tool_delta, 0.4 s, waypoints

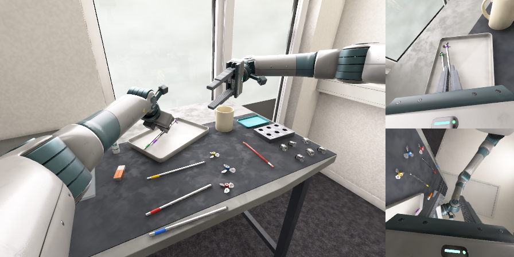R 57 197 602, -64 22 -74, -7 -97 -23, 62. L -127 365 708, 10 72 69, 90 22 -37, 7. Camera 409, -1 46 89, 100 3 0

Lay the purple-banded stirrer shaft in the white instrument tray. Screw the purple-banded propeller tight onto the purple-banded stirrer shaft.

R501501500499500496500 L489503511500500500511
